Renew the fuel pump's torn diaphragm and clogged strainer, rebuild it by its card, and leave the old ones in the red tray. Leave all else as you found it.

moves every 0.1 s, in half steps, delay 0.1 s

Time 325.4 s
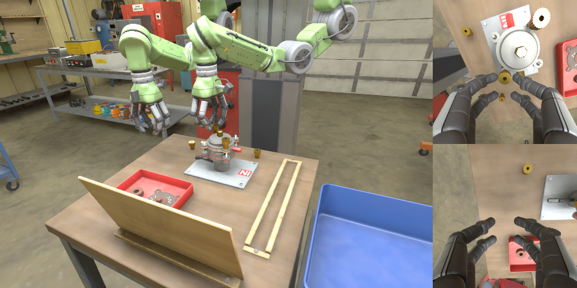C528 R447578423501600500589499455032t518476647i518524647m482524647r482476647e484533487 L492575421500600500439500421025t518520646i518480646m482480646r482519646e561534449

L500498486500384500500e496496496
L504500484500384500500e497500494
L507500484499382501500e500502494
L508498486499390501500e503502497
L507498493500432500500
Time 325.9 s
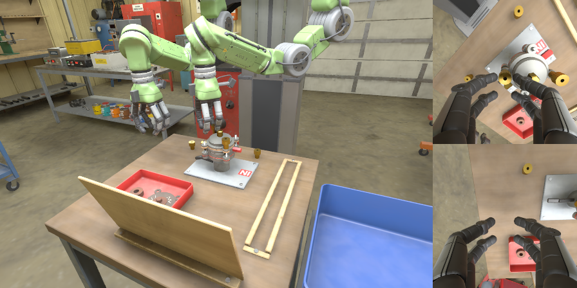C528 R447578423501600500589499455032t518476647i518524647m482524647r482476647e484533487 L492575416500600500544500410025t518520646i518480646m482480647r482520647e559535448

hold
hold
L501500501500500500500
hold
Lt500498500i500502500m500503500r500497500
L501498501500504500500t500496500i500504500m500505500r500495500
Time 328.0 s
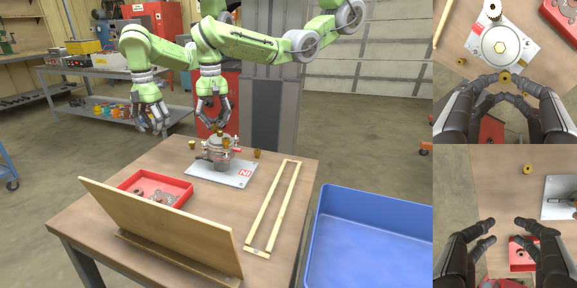C528 R447578423501600500589499455032t518476647i518524647m482524647r482476647e484533487 L496575423500600500400500508016t519516646i518484646m482494643r482505643e567525452

L518498492500616500500t500487495i500519492m500509495r500490495e511502502
L517498491500614500500t500488495r500491495e510500501
L514498488499614501500i500518492m500509496r500492496e506500500
L511498485499616501500m500508496e504500498
L507498484500616500500m500509496e498496496
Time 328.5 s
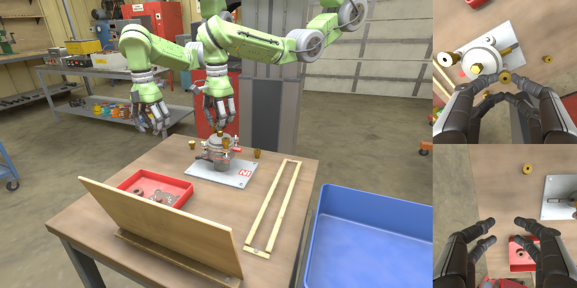C528 R447578423501600500589499455032t518476647i518524647m482524647r482476647e484533487 L500575420500600500451500587016t519516646i518484646m482494643r482506643e569526453

L504498484499608499500
L501498490499568501500t500487494i500519491m500510495r500490495
hold
L501498501500504500500
Lt500484494i500521491m500512494r500488494
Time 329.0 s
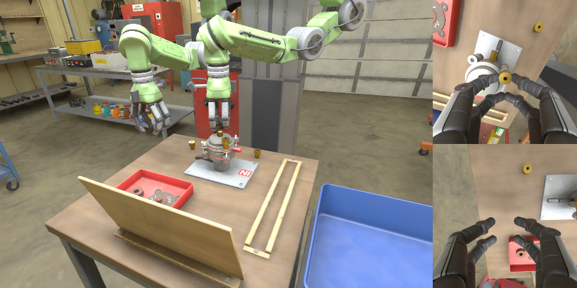C528 R447578423501600500589499455032t518476647i518524647m482524647r482476647e484533487 L501575418500600500512500599016t519516646i518484646m482494643r482505643e569524452

Lt500484493i500523490m500514493r500487493
Li500523489r500486493
Lr500487493
hold
L499496501i500522490m500512493
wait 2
L500496503499496501500t500489495i500517493m500509495r500491495
L502496504500484500500t500496499i500506498m500503499r500497499
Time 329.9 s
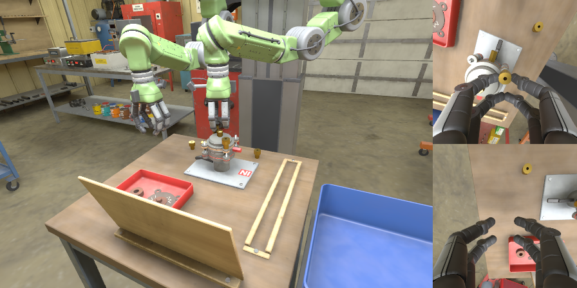C528 R447578423501600500589500455032t518476647i518524647m482524647r482476647e484533487 L501575418500600500511500599016t518516646i518484646m482494643r482505643e569524452

L499496510500446500500t500501500i500499500m500500501r500501500
L498498517500406500500t500501500i500499500m500499500r500501500
L496498519500386500500t500502500i500498500m500499500r500502500
L495500517500384500500t500502500i500498500m500498500r500502500
L491500516500384500500t500502500m500498500r500502500
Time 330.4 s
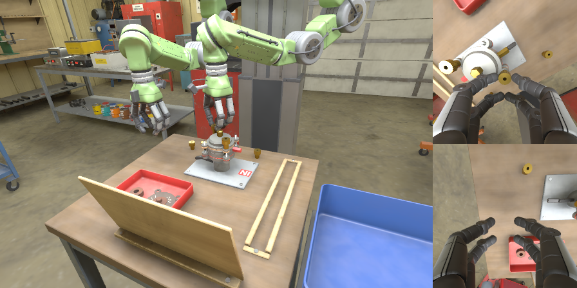C528 R447578423501600500589499455032t518476647i518524647m482524647r482476647e484533487 L500575421500600500443500582022t518519646i518481647m482492643r482508643e568527452

L486500512500384500500t500500499m500497500r500503500
L485500508500382500500t500500499m500492502r500508502
L485500505500382500500t501500500
L483498501500382500500t500500501
L484498496500384500500t500501501m500496501r500504501
